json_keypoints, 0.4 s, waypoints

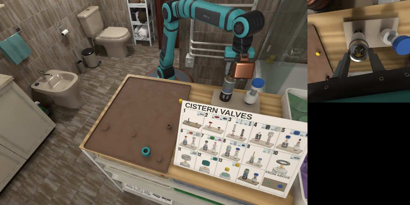R 726 219 205, 0 0 -100, 37 93 0, 42. Base. Camera 1304 -191 737, -67 2 -74, 15 98 -11
{"arm": {"points": [726.9, 219.1, 325.2, 715.0, 189.8, 205.3, 737.9, 247.7, 205.0]}, "base": [0.0, 0.0, 0.000]}

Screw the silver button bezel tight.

{"arm": {"points": [727.3, 218.5, 324.7, 745.5, 192.8, 204.8, 709.1, 243.4, 204.6]}, "base": [0.1, 0.1, 0.000]}
